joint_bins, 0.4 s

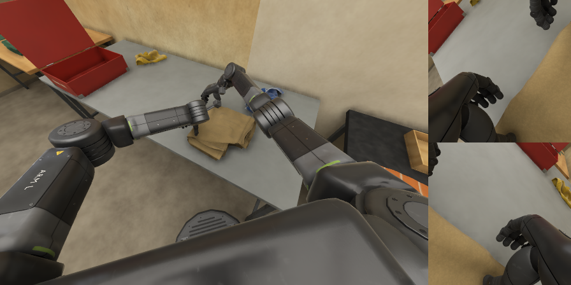R joints 68 10 -32 26 63 -65 -56, 677 -160 60, 1 0 -100, 60 80 0, 57, tips 15 11 124, 21 83 125, 4 83 125, -12 83 121, -28 85 109. L joints 76 5 -95 79 40 -88 103, 530 -26 60, 0 0 -100, -92 -39 0, 58, tips 15 -10 124, 21 -83 125, 4 -83 125, -13 -83 122, -27 -86 109. Torso joints 317. Base. Head -14 54. Camera 76 -19 596, 54 -14 -83, -25 -97 1

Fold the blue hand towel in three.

127 128 128 131 128 128 130 150 128 128 128 128 128 128 128 128 128 128 128 128 128 128 128 128 128 128 128 128 128 128 152 128 128 128 128 128 128 128 128 128 128 128 128 128 128 128 128 128 128 128 128 128
